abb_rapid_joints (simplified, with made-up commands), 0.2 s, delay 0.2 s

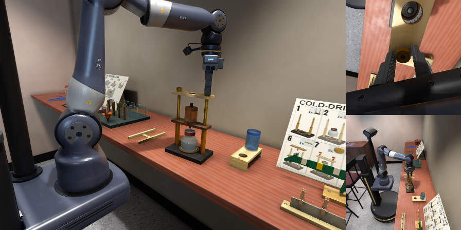R joints 25 18 73 0 88 31, 442 -177 268, 0 -1 -100, 82 57 0, 30. Torso joints 374. Base. Camera -145 -534 360, 72 64 -27, 67 -74 4
MoveAbsJ [24.8,18.0,73.2,-0.3,88.4,30.6], v10, fine, tool0;
g_MoveTo 29.9;
Set_torso [374.1];
Set_base [0.0,0.0,0.0];

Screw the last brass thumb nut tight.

MoveAbsJ [24.9,18.1,73.1,-0.2,88.6,-19.0], v10, fine, tool0;
Set_base [0.0,-0.1,0.0];
